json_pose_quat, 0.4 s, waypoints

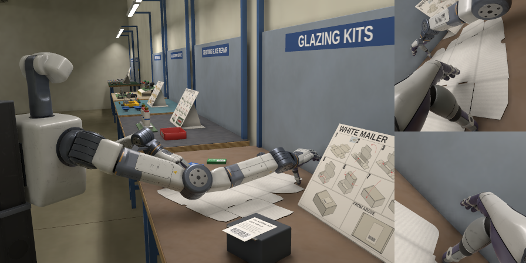R 774 -615 50, 63 -6 -77, 77 -9 64, 96, tips 15 -12 123, 21 106 124, 4 106 125, -13 107 122, -28 104 102. L 424 -255 26, 7 -25 -97, -27 93 -26, 96, tips 15 12 123, 21 -106 124, 4 -106 125, -12 -107 122, -28 -104 102. Base. Camera -585 -1187 480, 76 62 -18, 63 -78 -3
{"right": {"position": [0.774, -0.615, 0.050], "rotation": [0.251, 0.700, 0.628, 0.228], "gripper": 0.096, "thumb": [0.015, -0.012, 0.123], "index": [0.021, 0.106, 0.124], "middle": [0.004, 0.106, 0.125], "ring": [-0.013, 0.107, 0.122], "little": [-0.028, 0.104, 0.102]}, "left": {"position": [0.424, -0.255, 0.026], "rotation": [0.017, -0.138, 0.982, -0.129], "gripper": 0.096, "thumb": [0.015, 0.012, 0.123], "index": [0.021, -0.106, 0.124], "middle": [0.004, -0.106, 0.125], "ring": [-0.012, -0.107, 0.122], "little": [-0.028, -0.104, 0.102]}, "base": [0.000, 0.000, 0.000]}

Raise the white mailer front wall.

{"right": {"position": [0.772, -0.611, 0.047], "rotation": [0.253, 0.700, 0.628, 0.228], "thumb": [0.015, -0.013, 0.122]}, "left": {"position": [0.428, -0.259, 0.026], "rotation": [0.017, -0.139, 0.981, -0.131]}}
